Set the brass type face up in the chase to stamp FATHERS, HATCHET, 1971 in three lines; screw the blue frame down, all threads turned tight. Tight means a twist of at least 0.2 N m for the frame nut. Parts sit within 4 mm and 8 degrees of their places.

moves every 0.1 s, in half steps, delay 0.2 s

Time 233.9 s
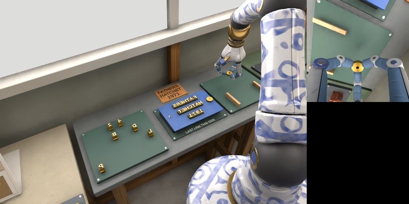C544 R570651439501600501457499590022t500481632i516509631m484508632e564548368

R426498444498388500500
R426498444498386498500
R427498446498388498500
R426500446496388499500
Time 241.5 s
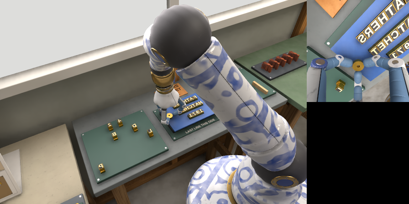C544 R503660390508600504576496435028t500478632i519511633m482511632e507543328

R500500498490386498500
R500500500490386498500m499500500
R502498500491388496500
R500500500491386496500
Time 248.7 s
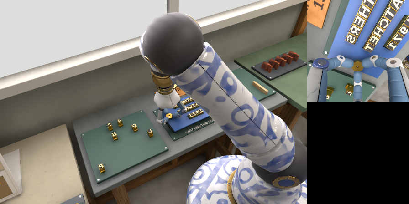C544 R503661390507600504542500409021t500481632i516508632m485508631e503546325

R500500500500500500500i496500498m502497499
Rt500502499i497500499m501498499
R500498500t500501500i499500500m501499500
R500494500500498500500t500499500i500499500m500500499
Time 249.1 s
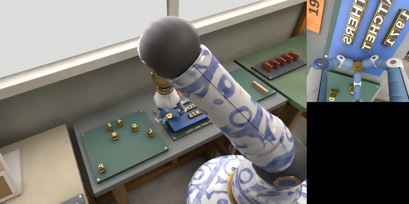C544 R503661390508600504531501405021t500481632i516509632m484508631e502547324

Ri501500500m499501500
R500498500500490500500t500498499i502501499
R500500500496454499500t500497500i503501500m498502500
R502500500493414496500i502501500m498501500
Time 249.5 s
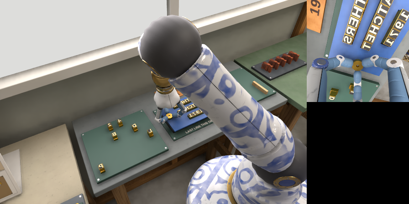C544 R503660390508600504533501406023t500480632i517509632m483509631e502546324

R502500500493392496500i502502501m498501501
R500498500491386496500m498501501
R498498500491384496500
R500500500491386496500m499501501
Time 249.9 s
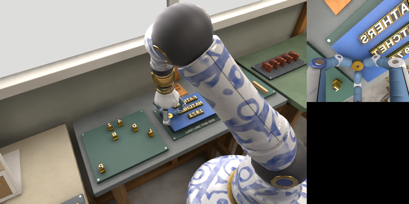C544 R503660390508600504582496443029t500477632i520510632m481510631e507543327

R500500498490388498500m499501501
R500498500490386498500
R502500500491386496500t500500501
R500500500491386496500
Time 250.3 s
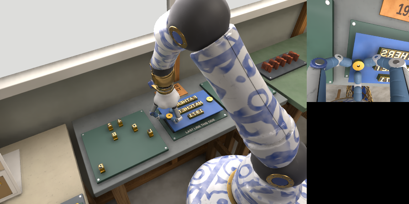C544 R503660390508600504599492512030t500477632i520511633m480511632e514540332

R500500500491386496500
R500498500490388498500
R500500500490386498500
R500500500491386496500
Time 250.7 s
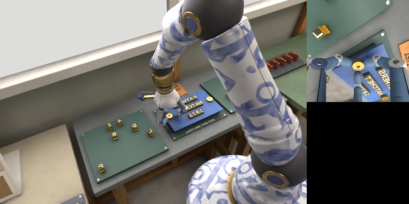C544 R503660390508600504547493588031t500477633i520511633m480511632e520538337

R500500500491386496500
R500498500491386496500
R502500500491386496500
R500500500491386496500
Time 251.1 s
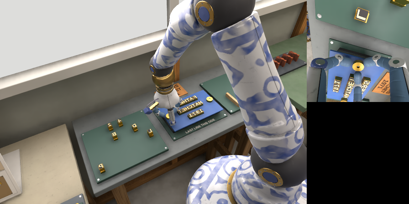C544 R503660390508600504466499594031t500477633i520511633m480511632e525537340

R500500500490386498500
R500500500490386498500
R500500500491386496500
R500500500491386496500
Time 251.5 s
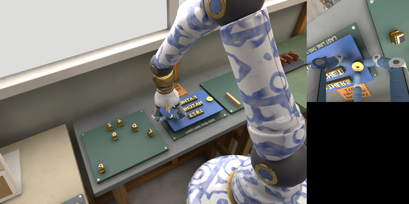C544 R503660390507600504408505538031t500477633i520511633m480511632e530536344

R500500500491386496500
R502500500491386496500
R500500500493388496500
R500498500491386496500
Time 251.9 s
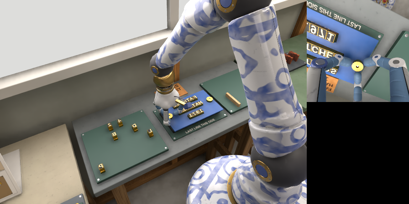C544 R503660390508600504410508457031t500477633i520511633m480511632e535537348

R500498500491386496500
R500500500490386498500
R500500500490388498500
R502500500491386496500
